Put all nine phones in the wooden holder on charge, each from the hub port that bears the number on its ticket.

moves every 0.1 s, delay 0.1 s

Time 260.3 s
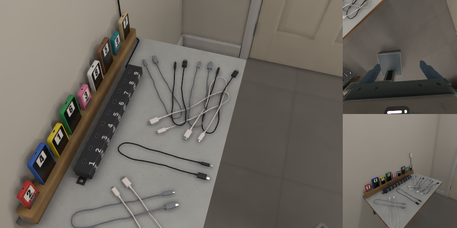C554 R621648405501600501573499568110e636553326

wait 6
B502500497
B507500487
B514500471
B521499456
R501500501 B527499444
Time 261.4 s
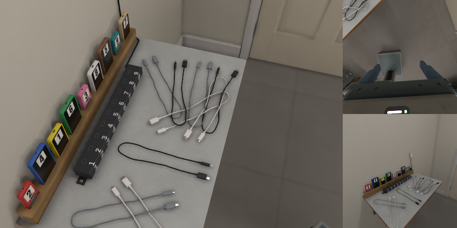C554 R623648408501600501576498565110e635553329

B532498436
B535498431
B537497427
B536497428
B535498431
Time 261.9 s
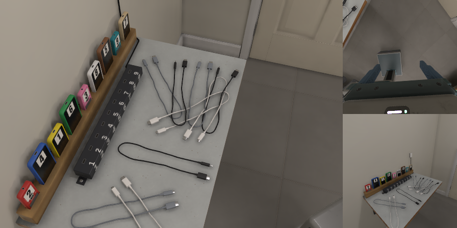C554 R642648426502600500589498545110e634553346

R501500500 B532498439
B527498447
B521499458
R500500499 B514499473
B507499487
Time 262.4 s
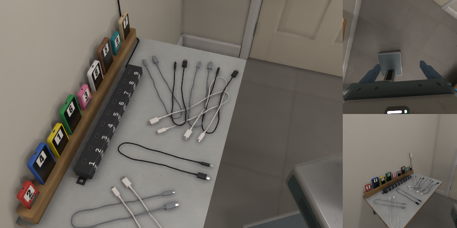C554 R663648438501600500597499524110e637553362

R498500499 B502499500
R499499499 B502499512
B505500522
R499500501 B509500531
B511500540
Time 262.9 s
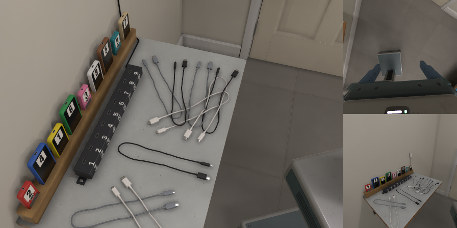C554 R661648441501600500597499525110e636553364

B513500548
B515500556
R499500501 B518501563
B519501571
B521501576
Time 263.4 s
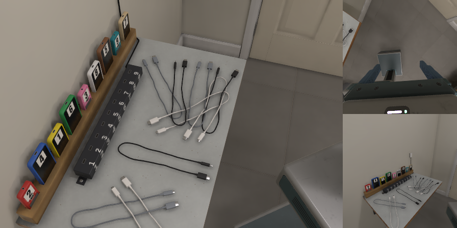C554 R637648451501600500591499542110e627553371

B522501580
B522501583
B523502586
R500500499 B523502586
B523502585
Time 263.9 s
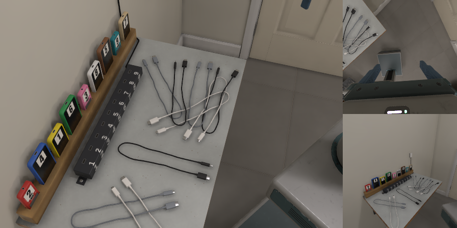C554 R597648457501600501575499566110e610553378

B522502583
B522502580
B521502575
B519502569
B517501562
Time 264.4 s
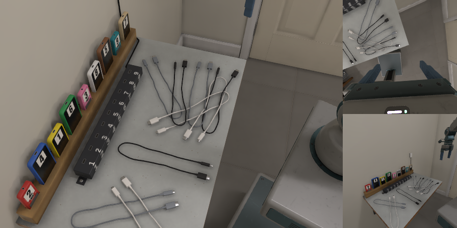C554 R555648451501600501552499585110e591553379

B515501554
B513501546
B511501538
R501500500 B509501528
R501500501 B506501519
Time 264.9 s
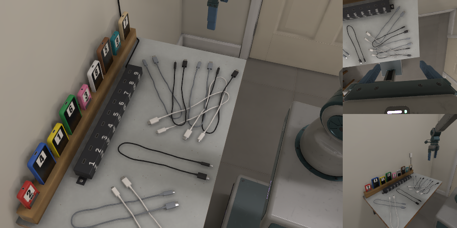C554 R529648440501600501534498594110e579553377

B503501509
hold
R501499500
hold
R500500500
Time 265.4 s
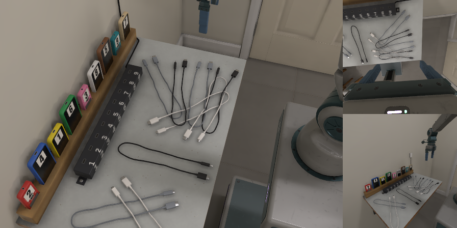C554 R525648438501600501531498595110e576553376

hold
hold
R500501499500500500496 B500500500
R500505492499500498500
R500510483499500495493
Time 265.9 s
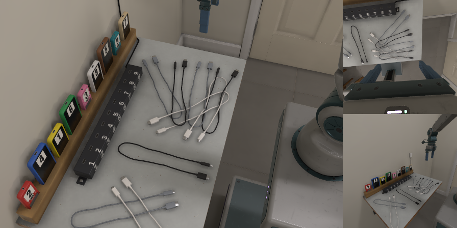C554 R525648438501600501531499595106e576553376

R499517472498499492500
R499521464497499490492
R498522461496500489500
R498522461496500489493
R500523461497499488500
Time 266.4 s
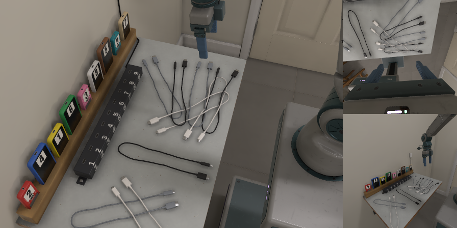C554 R524658421518598496530498595084e572554375

R500523461497499488493
R499522461496500489500
R499522461496500489492
R499521461496499489500
R498521461496499489493
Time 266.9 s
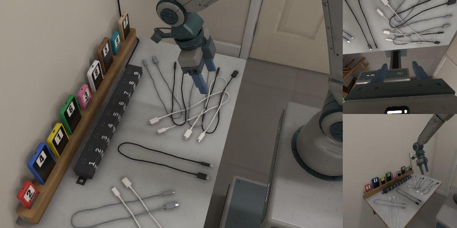C554 R524671399539592490529498596069e561557375

R498521462496500489500
R498521462496500489492
R499521461497499489500
R499521461497499489493
R498521462496500490500
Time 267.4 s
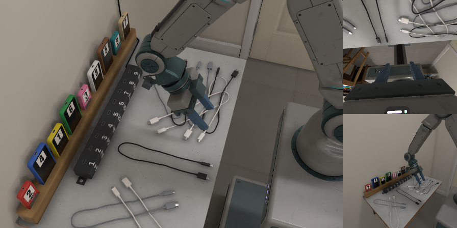C554 R523682378557581486527498596047e545565375

R497522465496500490494
R497526469497500492500
R497531473498500495496
R498531480499500498500
R499529487
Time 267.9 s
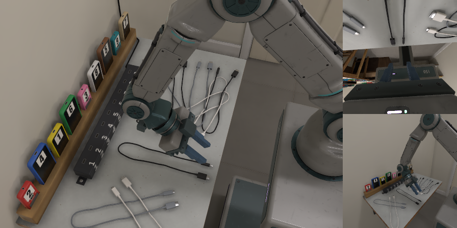C554 R521697361569570482526499597037e528578372

R499522492500500500500
R498515495
R499508498
R500502500500500501503
hold
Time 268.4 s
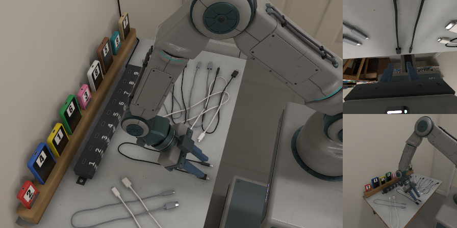C554 R521706358569570482526499597037e521586371

R500500500500500500496
hold
hold
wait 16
R499508500500501500497
R499517500500502500494
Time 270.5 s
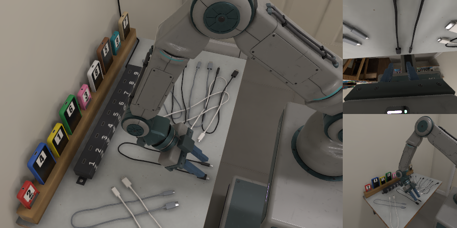C554 R521706358569570482526499597035e521586371

R500521500
R500519499500501500500
R500512499
hold
hold
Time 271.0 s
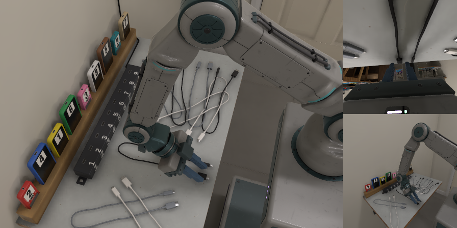C554 R521715357569570481528499596029e516593372

hold
R500500500
R500501500
R500502500
R500502500
R500502500
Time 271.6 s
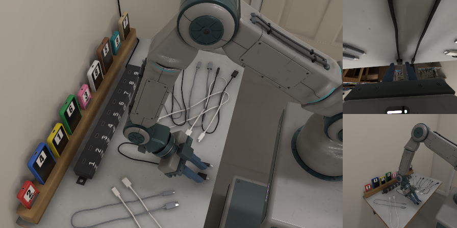C554 R521715357569570481528499596029e516593372

R500502500
R500503500
hold
R500502500
R500502500
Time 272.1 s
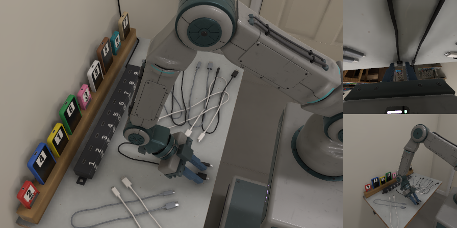C554 R521716357569570481528499596029e515594372

R500503500
R500500500
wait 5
R501500500500500500492
R501501500
R502501500500501501500
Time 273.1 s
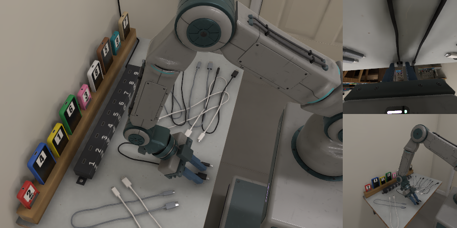C554 R521717357569570481528499596025e515594372

hold
hold
R501502500
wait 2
R501500500499500500496
R501499500499500500479
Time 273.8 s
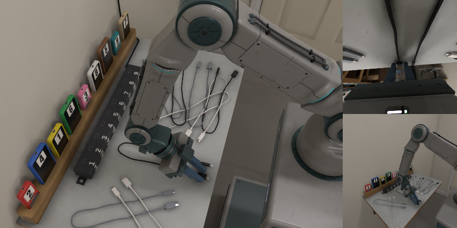C554 R521717357568571480529499596021e515594372

hold
hold
hold
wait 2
R497491501
R494481503
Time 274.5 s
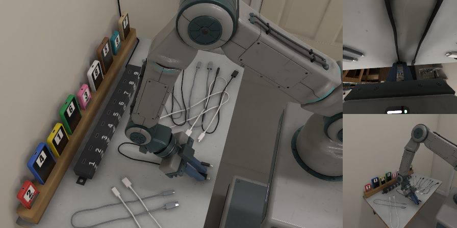C554 R521717357568571480529500596015e515594373

R489472504501500502500
R485469505502500504500
R481475506503500508500
R479483506504500512500
R477489506504499514500
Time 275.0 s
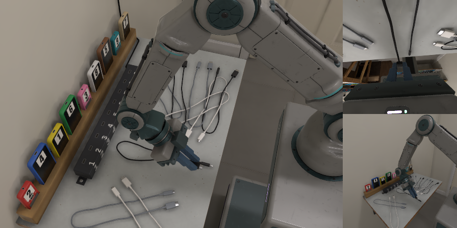C554 R514703360563576482529499596015e523583371

R476491506504499515500
R475491507505500515500
R475490507505500516500
R475489506505500516500
R476489506505500516500
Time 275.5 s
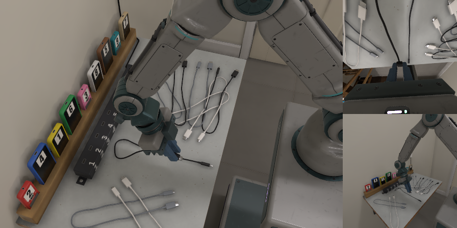C554 R501698363539591489528499596015e532574369

R476489506505500515500
R475489506505500515500
R475489505505500516500
R475490505504500516500
R475493507504500515500
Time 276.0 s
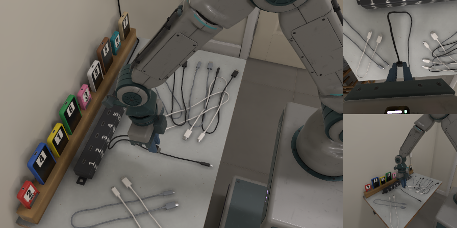C554 R488692366511599498529498596015e540567365

R473496508505500515500
R472499507505500516500
R472501507505500516500
R473501508505500516500
R473500508505500516500
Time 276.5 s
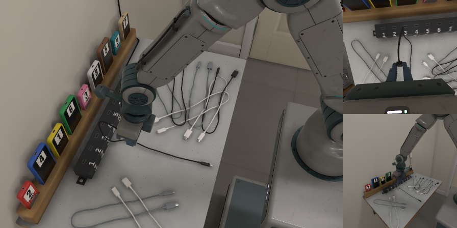C554 R473690370482598507529499596015e541566362

R473499507505500516500
R473499507505500515500
R473499507505500515500
R473499507505500516500
R473499507505500516500
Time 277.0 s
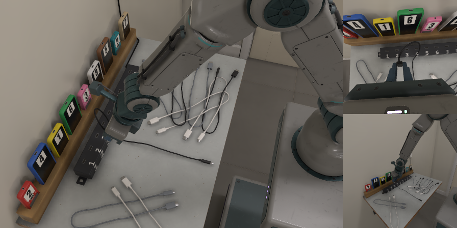C554 R458690374455588515530499595015e537569354

R474501507505501515500
R479503506504500513500
R485506504503500510500
R491507503502500506500
R494506501501500503500
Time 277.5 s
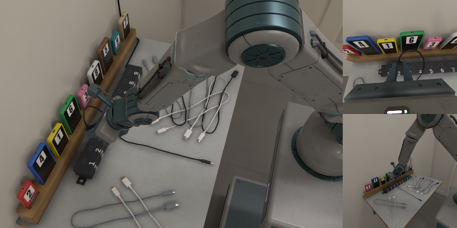C554 R446691377435573521530499595015e530576343

R497504500
hold
hold
hold
R499512499
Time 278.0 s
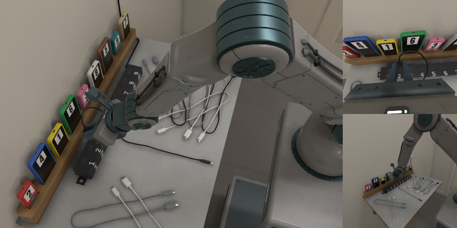C554 R445693377433571522530499595015e528579342

R498523497
R497528496
R498525495
R499515497
R499505499
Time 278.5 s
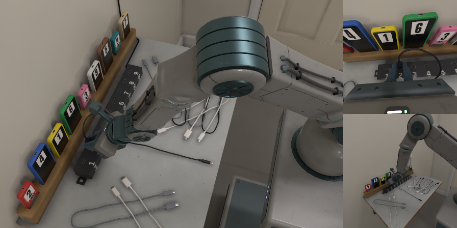C554 R444705376434571522530499595015e521587340

hold
hold
hold
hold
hold
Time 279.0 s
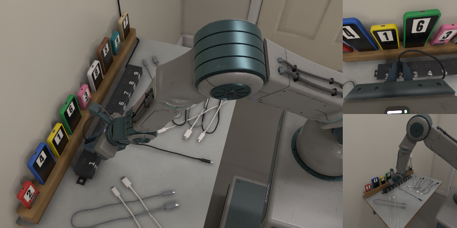C554 R443705376433571522530499595015e521588339

R500500501
R500501502
hold
R500501501
R500501500
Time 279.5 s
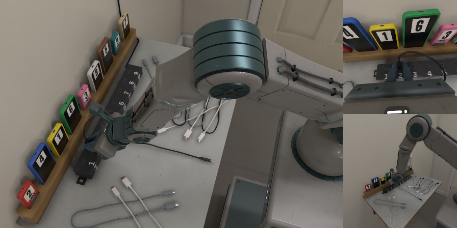C554 R443705376433571522530499595015e520588340

R500502500
R501502500
R501502500
hold
R500503500
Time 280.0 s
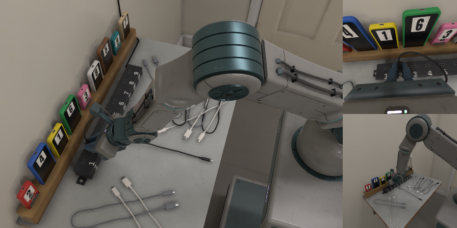C554 R443706376433571522530499595015e520588340

hold
R500500500500500500500
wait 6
R500502500500500499500
hold
R500503500
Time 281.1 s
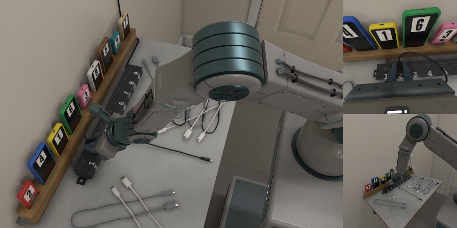C554 R443706376433571522530499595015e520588339

hold
R500504500
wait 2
R501503500
R500503499
R499503500
hold
R500504501
hold
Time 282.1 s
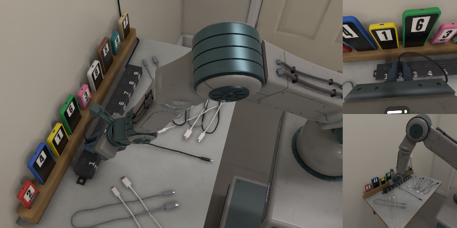C554 R443706376433571522530499595015e520589339

R500503502
R501503501
R502504501
hold
R502503500
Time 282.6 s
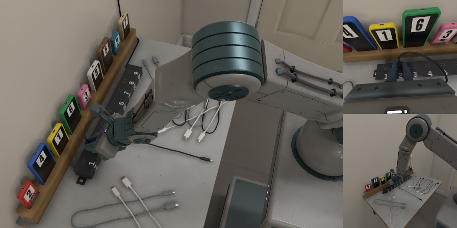C554 R443706376433570522530499595015e520589340

R503503499
R502504499
hold
R501504498
R500504498
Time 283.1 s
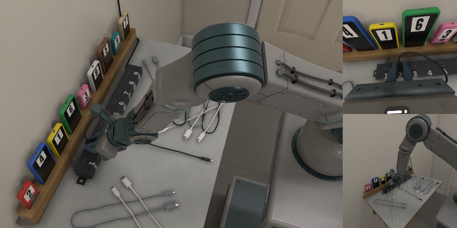C554 R444706376432570522530499595015e520589339

R499503498
R498504498
R497504499
R497503499
R496503500
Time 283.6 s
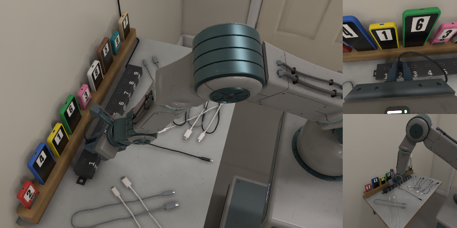C554 R443706376433571523531498595015e520589339

R497503501500500500500
hold
R500504502
R501503503
R501503504
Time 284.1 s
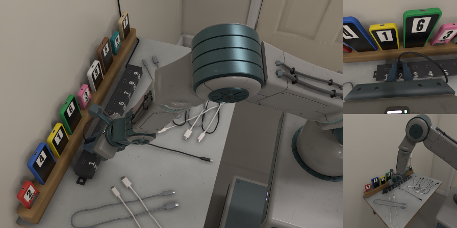C554 R443706376433571523531499595015e520589339

R502504504
R504504504
R505503505
R505504504
R504504502
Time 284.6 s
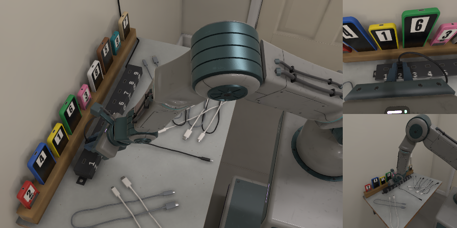C554 R443706377432570522530499595015e520589340

R504504500
R503504499
R503504498
R503504497
R502504495
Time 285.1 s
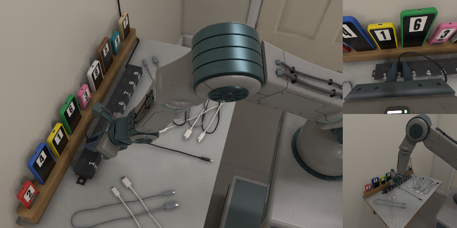C554 R444706377432570523531499595015e520589339

R501504495
R500504494
R499504493
R498504494
hold
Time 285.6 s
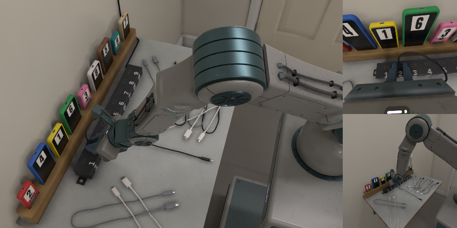C554 R444706375433570524531498595015e520589337

R499502498
R499503499499500500500
R499503499499501500500
R499503499499502499500
R499503500
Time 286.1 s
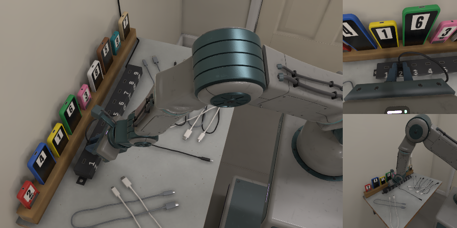C554 R444706375433571524532498595015e520589337

R500504500500500500500
R500505500501500500500
hold
R500505500
R500506500
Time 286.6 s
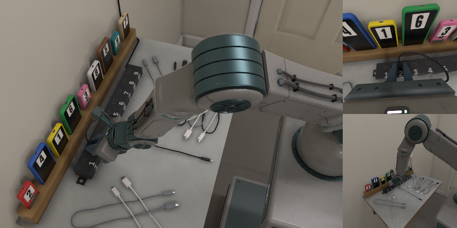C554 R444707375434570526534497594015e520590335

R500506500500501500500
R500506500
hold
R500507500500500499500
hold
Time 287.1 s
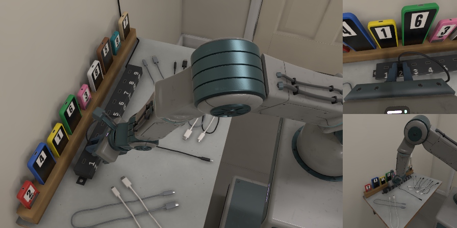C554 R444707375433569527535498594015e520591334

R500506501501500500500
hold
R499505501
R499505501500500500500
R499505501
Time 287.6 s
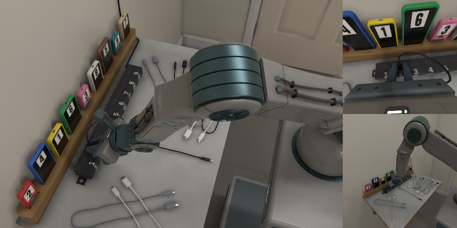C554 R444708375432568527535497594015e519592333

R499505501
R500506501
R500506501500500500500
R500507501
hold
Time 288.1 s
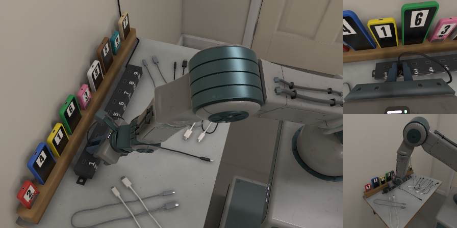C554 R444708375431567527535498594015e519593333

R499501500500500500500
hold
hold
hold
hold
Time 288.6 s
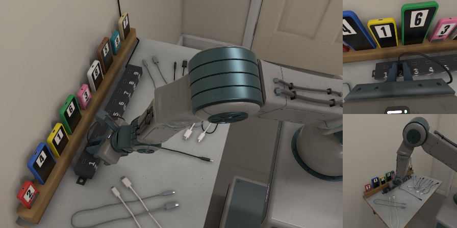C554 R444708375430566527535498594015e519593332

hold
R499500501
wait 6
R500499500
hold
hold
hold
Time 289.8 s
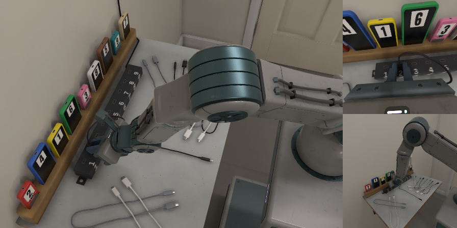C554 R444708375431567527535498594015e519593333

hold
hold
hold
R500499500500500500515
R500499500500500500511
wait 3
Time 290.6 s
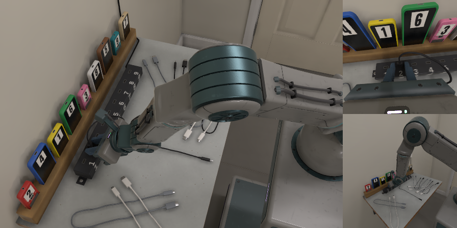C554 R444708375431567527535498594026e519592333

hold
R505498498
R512495495500500500504
R519489493
R524485491500500500504
R524481490
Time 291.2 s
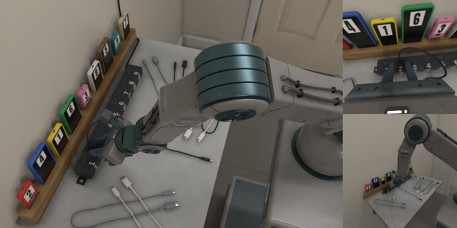C554 R449705373431567527534498594030e522589331

R521479490
R518480491
R515483492
R510488494
R506493497500500500504
